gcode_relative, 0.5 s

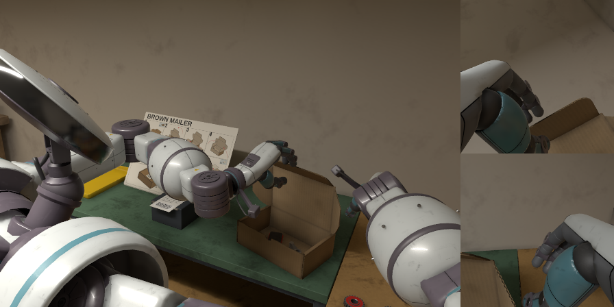R 773 -334 1031, 39 48 -78, 92 -23 32, 43, tips 21 27 153, 30 90 154, 6 90 155. L 697 -155 1098, 87 -8 -49, -49 4 -87, 31, tips 21 -32 153, 30 -84 154, 6 -84 154. Base. Camera -109 -596 1470, 74 58 -34, 62 -78 3

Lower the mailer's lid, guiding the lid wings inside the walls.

T1 G91 G1 X-2.8 Y0.2 Z-5.6 A0.0 B0.0 C0.0 S42.8
T2 G91 G1 X11.6 Y74.3 Z30.3 A-9.4 B16.1 C-6.8 S43.5
T2 M100 (thumb) -0.1 4.5 -0.1
T2 M100 (index) 0.0 -5.2 0.0
T2 M100 (middle) 0.0 -5.2 0.0
